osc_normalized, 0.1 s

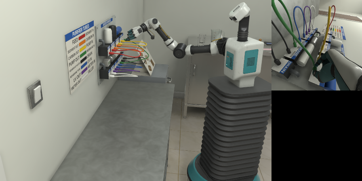R 676 -508 1186, 80 -35 -49, 41 91 0, 1, tips 13 36 123, 16 59 125, 6 45 63, -10 43 56, -22 42 51. Base. Camera 1074 1535 1668, -21 -89 -40, -97 22 0

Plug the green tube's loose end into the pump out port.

[0.003, -0.005, 0.007, -0.001, 0.012, 0.001, 1.00, 0.000, 0.000, 0.000, 0.000, 0.000, 0.000, 0.000, 0.000, 0.000, 0.000, 0.000, 0.000, 0.000, 0.000, 0.000, 0.000, 0.000, 0.000]
